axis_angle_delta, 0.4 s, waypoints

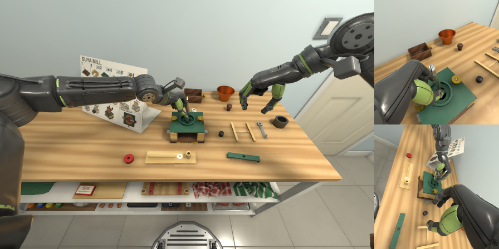R 427 -212 243, 0 1 -100, 43 90 1, 40, tips 15 19 124, 24 74 125, 7 75 125, -10 41 66, -21 39 59. L 534 1 123, -11 -43 -89, -97 25 0, 0, tips 15 -36 124, 16 -58 126, 7 -45 63, -10 -43 56, -22 -42 51. Base. Head 0 46. Camera 104 -1 498, 70 0 -72, 0 -100 0

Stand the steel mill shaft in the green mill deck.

right position: 0.0 0.0 0.0; gripper: 4.0; thumb: 0.0 0.0 0.0; index: 0.0 0.0 0.0; middle: 0.0 0.0 0.0; ring: 0.0 0.0 0.0; little: -0.1 0.0 0.0
left position: 0.0 0.0 -0.1; rotation: 0.37 0.93 0.02 0.1; gripper: 1.4; thumb: 0.0 1.0 0.0; index: -0.1 -1.0 0.0; middle: 0.0 0.1 0.7; ring: 0.0 0.2 0.6; little: 0.0 0.1 0.3
base: 0.0 0.0 0.0
head: 0.1 0.0
